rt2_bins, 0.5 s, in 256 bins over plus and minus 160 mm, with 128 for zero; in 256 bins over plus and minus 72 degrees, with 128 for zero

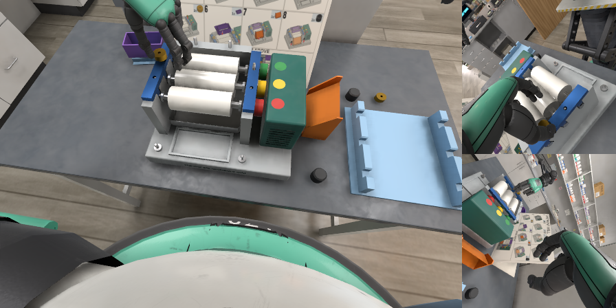R 472 -272 1124, 46 20 -86, 10 96 27, 33, tips 15 23 125, 23 71 125, 6 71 125, -10 40 66, -22 39 60. L 434 200 1006, -1 0 -100, 34 94 -1, 55, tips 22 -14 124, 24 -84 126, 6 -84 125, -10 -40 66, -21 -39 59. Base. Head 9 60. Camera 105 10 1298, 41 8 -91, 15 -99 -1

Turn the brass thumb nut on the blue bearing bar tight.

0 128 128 128 128 128 128 167 128 128 128 128 128 128 128 128 128 128 128 128 128 128 128 126 103 128 128 128 128 92 123 130 128 128 128 128 128 128 128 128 128 128 128 128 128 128 128 128 128 128
